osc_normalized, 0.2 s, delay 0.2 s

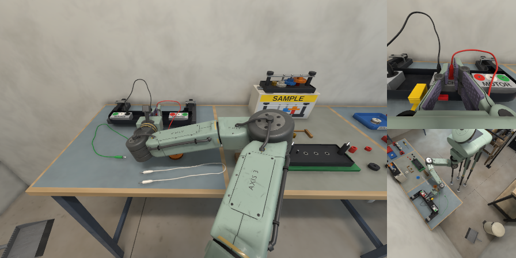R 836 160 79, 100 0 -8, 0 -100 3, 10. Base. Head 0 38. Camera 243 0 441, 79 0 -62, 0 -100 0

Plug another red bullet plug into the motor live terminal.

[-0.014, 0.001, 0.003, 0.000, 0.000, 0.000, 0.61, 0.000, 0.000, 0.000, 0.000, 0.000]
